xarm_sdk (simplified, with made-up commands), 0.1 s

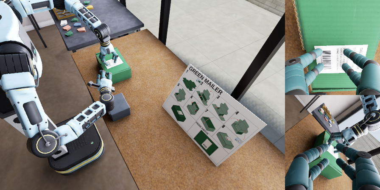R 376 -126 940, 26 95 -14, 57 -3 82, 14, tips 18 -15 131, 19 15 132, -19 16 131, -19 -16 131. L 478 39 876, 4 -1 -100, 100 -6 4, 42, tips 18 30 131, 19 -28 130, -19 -28 131, -19 29 131. Base. Camera 231 -824 1629, 30 53 -79, 86 -50 -1
right.set_servo_cartesian([376.0, -125.6, 940.0, 100.0, -33.6, 159.0])
right.set_gripper_position(106)
right.move_thumb(18.4, -15.0, 130.8)
right.move_index(18.6, 15.1, 131.6)
right.move_middle(-18.6, 15.6, 131.3)
right.move_ring(-18.6, -15.6, 130.8)
left.set_servo_cartesian([478.2, 38.9, 875.7, 177.8, 0.5, 86.6])
left.set_gripper_position(319)
left.move_thumb(18.5, 29.7, 130.8)
left.move_index(18.6, -28.5, 130.3)
left.move_middle(-18.6, -27.5, 130.6)
left.move_ring(-18.6, 28.9, 131.1)
base.move(0.0, 0.0, 0.0)

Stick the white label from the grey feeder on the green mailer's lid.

right.set_servo_cartesian([377.5, -126.0, 938.9, 100.1, -33.7, 158.9])
right.set_gripper_position(105)
right.move_thumb(18.4, -14.6, 130.8)
right.move_index(18.6, 15.2, 131.6)
right.move_middle(-18.6, 16.0, 131.2)
right.move_ring(-18.6, -16.2, 131.0)
left.set_servo_cartesian([477.1, 40.1, 873.4, 178.4, 0.3, 86.5])
left.set_gripper_position(315)
left.move_thumb(18.5, 29.6, 131.0)
left.move_index(18.6, -28.9, 130.7)
left.move_middle(-18.6, -27.7, 131.0)
left.move_ring(-18.6, 27.6, 131.2)
base.move(0.0, -0.1, 0.0)
